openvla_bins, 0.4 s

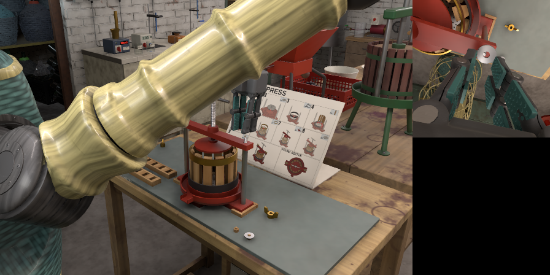R 101 -35 1028, -9 95 30, 71 27 -65, 24. Base. Camera 652, 0 -92 -39

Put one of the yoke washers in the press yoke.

127 132 129 128 129 129 51 128 128 128
